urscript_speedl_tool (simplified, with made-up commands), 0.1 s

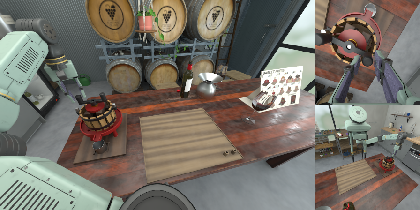R -375 283 405, 1 100 0, -81 1 -59, 33. Base. Head 0 40. Camera 555, 0 64 77, 100 0 0

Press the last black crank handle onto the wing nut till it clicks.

speedl(in_tool([0.058, -0.015, -0.112, 0.01, -0.09, 0.01]), a=5)
rq_move(164)
set_base([0.000, 0.000, 0.00])
set_head([0.00, 0.00])
